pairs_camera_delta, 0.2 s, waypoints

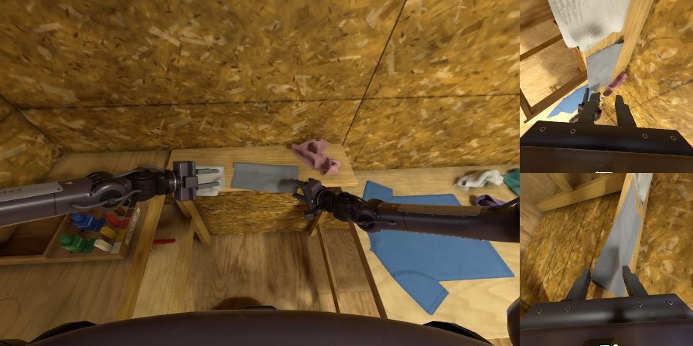R 125 58 754, -59 -20 79, -34 -82 -46, 54. L -144 15 647, 73 -7 68, 0 -99 -10, 30. Base. Head 0 52. Camera 1636, 0 -62 -79

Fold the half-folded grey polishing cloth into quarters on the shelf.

R: position x=-1 y=-3 z=-3 rotation rx=+0.0 ry=-0.1 rz=+0.0 | L: position x=+0 y=+0 z=+0 rotation rx=+0.0 ry=+0.0 rz=+0.1 | base forward=+0 left=+0 turn_left=+0.0 | head pan=-0.1 tilt=+0.0
